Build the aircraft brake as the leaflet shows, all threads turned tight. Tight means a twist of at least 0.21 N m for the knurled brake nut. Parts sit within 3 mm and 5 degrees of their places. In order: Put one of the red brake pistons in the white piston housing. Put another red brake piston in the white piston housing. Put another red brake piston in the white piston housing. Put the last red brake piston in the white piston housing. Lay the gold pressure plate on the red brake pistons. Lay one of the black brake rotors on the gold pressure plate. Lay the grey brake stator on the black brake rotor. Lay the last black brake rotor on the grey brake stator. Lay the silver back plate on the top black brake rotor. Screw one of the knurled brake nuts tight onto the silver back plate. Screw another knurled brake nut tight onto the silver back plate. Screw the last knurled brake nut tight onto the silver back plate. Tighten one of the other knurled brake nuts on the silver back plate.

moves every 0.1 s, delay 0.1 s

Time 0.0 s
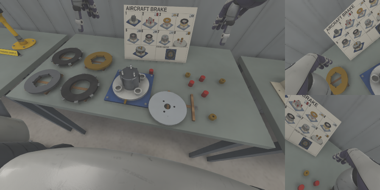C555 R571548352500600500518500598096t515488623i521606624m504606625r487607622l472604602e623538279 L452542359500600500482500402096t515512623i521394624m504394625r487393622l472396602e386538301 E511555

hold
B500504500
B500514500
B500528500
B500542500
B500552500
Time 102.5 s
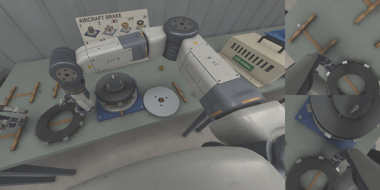C553 R432596303426564482562577517070t515504625i524589626m507589625r490540566l478539560e528541331 L387595291574565520563424516070t515496624i524411626m507411625r490460566l479461560e364548202 E483553

hold
R500504500499500500500 L501505500
R499509500 L502510501
R498517499 L503519501499501500500
R497522499 L503524501
R498521499 L502522501
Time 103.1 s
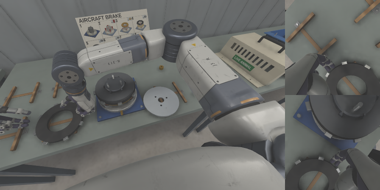C553 R431599303426564481562577516070t515504625i524589626m507589625r490540566l478539560e527543332 L388599291574565519563424516070t515496624i524411626m507411625r490460566l479461560e364548203 E483553

R498514499 L501516501
R498507499 L502508501
R497503499 L503503501
R496501499 L505500501
R494500498 L506500501
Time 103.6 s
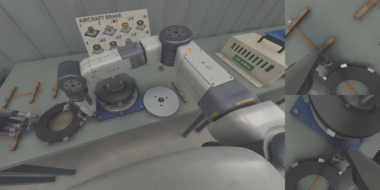C553 R430606303426564481562577516070t515504625i524589626m507589625r490540566l478539560e526546331 L389606292574565519563424516070t515496624i524411626m507411625r490460566l479461560e364549204 E483553

R491500498 L509500502
R489500497 L511500503500500499500
R489500498 L511500503
R490500497i500497500 L510500503
R491500498499500501500i499495500m500496501e494507498 L509501502i500505500m500505501
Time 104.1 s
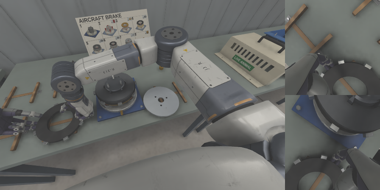C553 R427606302426565482563576516074t515504625i524593625m507593625r490540566l478539560e522546330 L392606293573565519563424517074t515496624i524407625m506406624r490460566l479461560e363548205 E483553

Ri499493500m500494501 Lm500507501
Ri499491501m500492501 Li499508501m500509502
R493501497i499490501m499491501 Li499509501m500511501
R493501497i499490501m499490501 Li499510501m500512501
R493497497i499489501 L507499501i499511501m499513501
R493491498i499488501m500489501 L508493502i499512501m499513501
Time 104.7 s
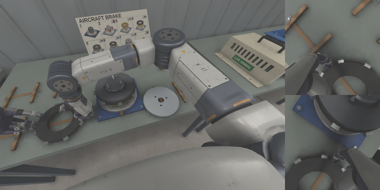C553 R427606302428567482565574516075t515504625i524594624m506594625r490540566l478539560e521547330 L392605293572566519564425517075t515496624i524406625m507405625r490460566l479461560e363548206 E483553

R498481500499500504500i499487501 L513482505501502497500i499513501m500514501e501491505
R507469503499502504500m500487501 L521470510501503497500i499514501m500516501e500486514
R515460506499504504500i499485501m500485500 L528461515501504497500i499515501m500517500e500483521
R518455508499504504500i499484502m500484500 L533458518501505497500i499515501m500518500e500484525
R519455509499504504500i499483502m500483500 L534457520501506497500i499515501m500518499
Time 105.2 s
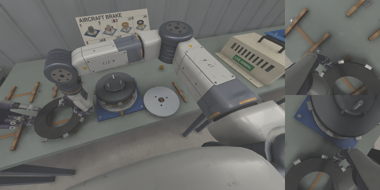C553 R431596304427567484565574514075t515504625i524594624m506595625r490540566l478539560e526542331 L396596296573566517564425516074t515496624i524407625m506406626r490460566l479461560e363544209 E483553

R518456509500504504500i499482501m500483499 L534458520501506497500m500518499
R519457509500505504500m500482499 L535458520501506497500i499515500m500519499
R520458510499505504500i498481500m500482499 L537459521501506496500i498515500
R524463512499505504500i498481500m500482499 L541465523501507496500i498516500m500519499
R528471515500505504500i498481500 L546474526500507496500m500519499e512476539
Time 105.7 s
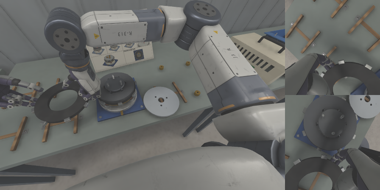C553 R444576310427567490567574509073t515504625i524592625m506592625r490540566l478539560e539531333 L408576305573567511566426510072t515496624i524409625m506408625r490460566l479461560e365534223 E483553

R532481518500506505500i498481500m500482499 L551484529500507496500e515478543
R534491520499506505500 L554492530501507496500m500519499e518482545
R535498520499506505500i498481500m500482499 L555499531501507496500i499516500e520487546
R535501520500506504500m500482498 L556502531501507496500m500520498
R536503520500506504500i498481499 L556505531500507495500
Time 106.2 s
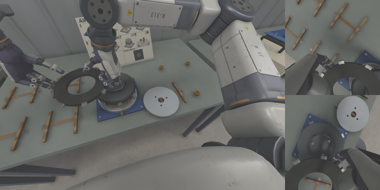C553 R463568320426567497567574502071t515504625i524591625m506591625r490540566l478539560e559530333 L427568318574567503567426504072t515496624i524410625m506409625r490460566l479461560e372525243 E483553

R535505521500506505500 L556506529500507495500
R532508520500506505500i499481499 L554509528501507495500
R527511518501505505500e536510491 L550512524501506496500m500520499
R516514513501503504500e525510493 L539516516500505496500e519503527
R504515506i498483500m500485499 L526517508
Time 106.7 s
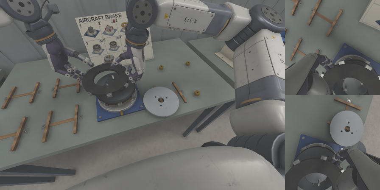C553 R483572330426567505567574495069t515504625i524588625m506588625r490540566l478539560e580534330 L446572333574567495567426497071t515496624i524411625m506410625r490460566l479461560e383523263 E483553

R494512501 L516513501
R490506500m500486499 L512507498501501495500m501520498
R489501500501500505500i498483500
hold
Rm500486499
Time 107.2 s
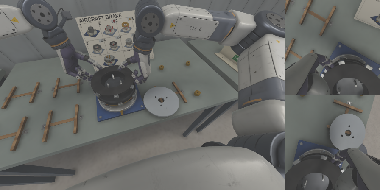C553 R487577332426567506567574494069t515504625i524589625m506588625r490540566l478539560e585537330 L450578335574567494567426495070t515496624i524411625m507410625r490460566l479461560e386524267 E483553

hold
hold
R490500500502499505500m500486499 L513501498501500496500
R491502499 L513503497502500496500
R491507499502499505500m500487499 L513507497
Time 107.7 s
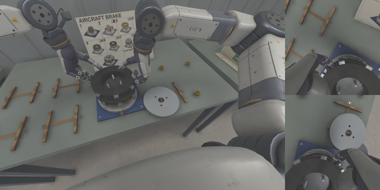C553 R487578332426567506567574495070t515504625i524589625m506589625r490540566l478539560e585537330 L450578335574568495567426495070t515496624i524411625m507410625r490460566l479461560e386524267 E483553

R491511500 L513512497i498514500m499519498
R490513500m501487499 L513514498m499519499
R490512500 L512513498
R490509500 L512510498i498514500
R490507500 L512508498
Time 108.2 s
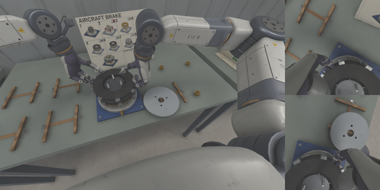C553 R487583332426567507567574496070t515504625i524589625m506589625r490540566l478539560e585540330 L450583335574568496567426495070t515496624i524411625m506411625r490460566l479461560e385526267 E483553

L513504498
L513502498
Rm500488500 Li499513500
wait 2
R495500500 L507501499
R500500500 L500501499i499512501m501518499
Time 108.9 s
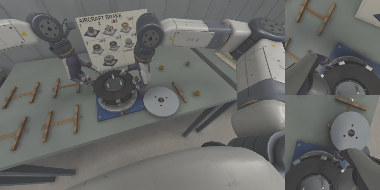C553 R487585332426567507567574496070t515504625i524589625m506589625r490540566l478539560e585541330 L450585335574568496567426495069t515496624i523412625m506411625r490460566l479461560e384527267 E483553

R506499499 L492499500
R511497498i499487500m500492500 L486493501i499507500m501513498
R516496499501498503500i499492500 L487481501500499498500i499503500m501508498
R520495500500495502500i500499500m500505500 L491469500500497499500i500495500m500501499e498487491
R524496503500492501500i501510500m500510500 L502459496500493499500i501490500m500489501e502479492
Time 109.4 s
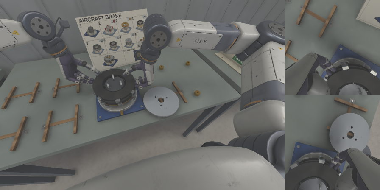C553 R492584332424564506564577497057t515504625i522574626m506578625r490540566l478539560e592542327 L446582335576565496565424494056t515496624i522423626m507427624r490460566l479461560e382528265 E483553

R526499505500489500500i501514500m500510500 L515458492500489499500i501490499m499485501
R527503507500486500500i501512500 L532470486500485500500i501493499m499487501
R528506508500485499500m500503500 L546486480499483500500
R529507509499484499500 L554497477499482500500
R529508509499484499500i500501500 L556500476499482499500e521477508
